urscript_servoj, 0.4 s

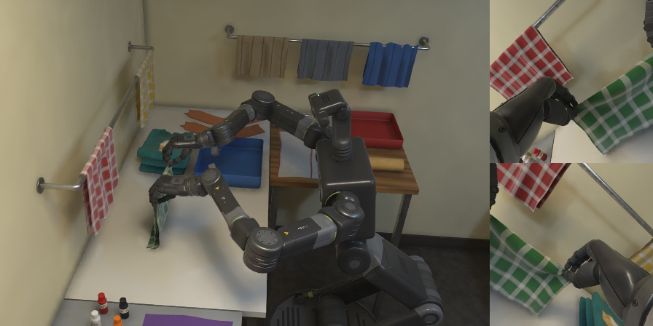R joints 111 37 -92 104 35 -63 76, 652 -93 193, 53 7 -85, 84 11 53, 0, tips 16 38 124, 22 54 126, 4 54 126, -13 49 121, -27 49 109. L joints 110 43 -91 105 36 -59 71, 653 130 194, 53 -7 -85, -84 12 -53, 0, tips 16 -38 124, 21 -53 125, 3 -52 126, -12 -49 120, -28 -49 109. Torso joints 182. Base. Camera 356 1482 1246, 1 -84 -55, -100 -4 4
servoj([1.9349, 0.6443, -1.6042, 1.8169, 0.6088, -1.0977, 1.3249]) # right
rq_move(254) # right
set_thumb([0.016, 0.038, 0.124]) # right
set_index([0.022, 0.054, 0.126]) # right
set_middle([0.004, 0.054, 0.126]) # right
set_ring([-0.013, 0.049, 0.121]) # right
set_little([-0.027, 0.049, 0.109]) # right
servoj([1.9183, 0.7457, -1.5809, 1.8383, 0.6308, -1.0335, 1.2461]) # left
rq_move(255) # left
set_thumb([0.016, -0.038, 0.124]) # left
set_index([0.021, -0.053, 0.125]) # left
set_middle([0.003, -0.052, 0.126]) # left
set_ring([-0.012, -0.049, 0.120]) # left
set_little([-0.028, -0.049, 0.109]) # left
set_torso([0.182])
set_base([0.000, 0.000, 0.0000])

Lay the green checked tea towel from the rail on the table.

servoj([1.8824, 0.7058, -1.6475, 2.0237, 0.4809, -1.1940, 1.4631]) # right
rq_move(255) # right
set_thumb([0.017, 0.052, 0.119]) # right
set_index([0.021, 0.045, 0.123]) # right
set_middle([0.005, 0.048, 0.123]) # right
servoj([1.8468, 0.8236, -1.6037, 2.0494, 0.4914, -1.1210, 1.3746]) # left
set_thumb([0.016, -0.050, 0.120]) # left
set_index([0.021, -0.046, 0.122]) # left
set_middle([0.004, -0.046, 0.123]) # left
set_ring([-0.012, -0.049, 0.121]) # left
set_little([-0.028, -0.050, 0.109]) # left
set_torso([0.183])
set_base([0.000, 0.000, 0.0004])
